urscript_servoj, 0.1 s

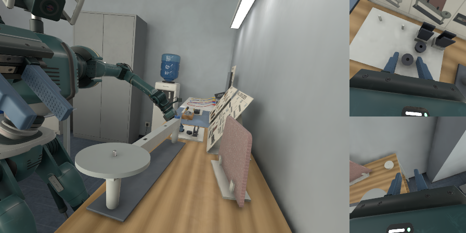R joints 22 128 -22 129 -108 31 62, 443 -421 280, 80 -12 -59, -15 -99 0, 34. L joints 90 88 -113 108 -132 35 52, 482 477 31, 67 9 -74, 14 -99 0, 47. Torso joints 351. Base. Camera 615 -601 337, -16 96 -22, 98 19 11
servoj([0.3836, 2.2264, -0.3821, 2.2565, -1.8808, 0.5412, 1.0766]) # right
rq_move(177) # right
servoj([1.5651, 1.5424, -1.9635, 1.8811, -2.2987, 0.6066, 0.9012]) # left
rq_move(145) # left
set_torso([0.351])
set_base([0.000, 0.000, 0.0000])

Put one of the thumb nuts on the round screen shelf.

servoj([1.5581, 1.5272, -1.9661, 1.8663, -2.3079, 0.5973, 0.9147]) # left
